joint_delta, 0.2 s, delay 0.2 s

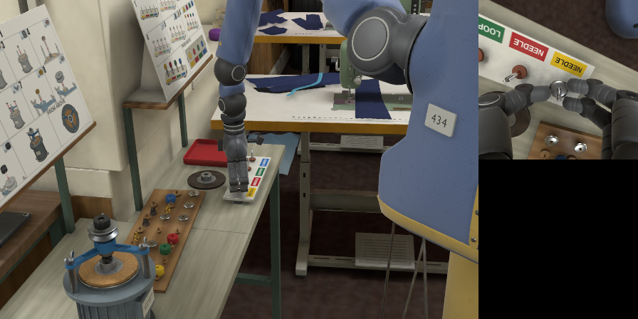R joints 25 122 -102 120 -15 -1 26, 47 -781 34, -1 0 -100, 53 85 0, 19, tips 0 -22 159, 15 21 161, -15 18 159. Torso joints 745. Base. Camera 1063 538 936, -55 -71 -44, -78 63 -4

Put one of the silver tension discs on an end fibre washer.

R500498498499502497500502t500498500i500502500m500502500 B500500500
